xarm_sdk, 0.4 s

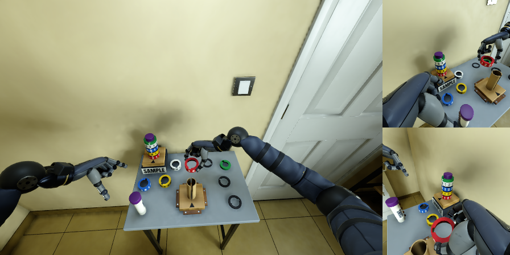R 508 -29 174, -33 44 -84, 77 64 4, 36, tips 15 11 124, 15 78 125, 6 45 62, -10 42 56, -22 42 51. L 421 239 219, -10 -49 -86, -98 21 0, 72, tips 15 12 123, 15 -105 124, 6 -44 74, -10 -40 67, -22 -39 60. Base. Camera 135 -5 684, 76 -4 -64, -6 -100 0
right.set_servo_cartesian([508.1, -29.0, 174.3, 177.3, -33.1, 131.3])
right.set_gripper_position(320)
right.move_thumb(15.4, 10.6, 124.5)
right.move_index(15.3, 78.2, 125.2)
right.move_middle(6.1, 45.3, 62.3)
right.move_ring(-10.5, 42.3, 55.9)
right.move_little(-21.9, 41.9, 50.9)
left.set_servo_cartesian([420.8, 238.9, 219.3, -179.8, -30.3, -102.1])
left.set_gripper_position(635)
left.move_thumb(15.1, 12.3, 123.0)
left.move_index(15.1, -105.2, 123.8)
left.move_middle(6.0, -43.6, 74.3)
left.move_ring(-9.7, -40.0, 66.6)
left.move_little(-21.5, -38.8, 59.6)
base.move(0.0, 0.0, 0.0)

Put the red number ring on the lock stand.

right.set_servo_cartesian([465.6, -25.5, 174.2, 177.2, -31.9, 148.0])
right.set_gripper_position(184)
right.move_thumb(16.2, 22.9, 123.5)
right.move_index(16.3, 66.5, 124.0)
right.move_middle(6.1, 44.5, 62.9)
right.move_ring(-10.7, 42.5, 55.6)
right.move_little(-21.3, 41.0, 51.6)
left.set_servo_cartesian([420.7, 238.8, 219.3, -179.8, -30.3, -102.1])
left.set_gripper_position(632)
left.move_thumb(15.0, 12.0, 123.1)
left.move_index(15.0, -105.4, 124.1)
left.move_middle(6.1, -43.2, 74.5)
left.move_ring(-9.7, -40.7, 66.0)
left.move_little(-21.3, -39.5, 59.8)
base.move(-0.1, 0.0, 0.0)
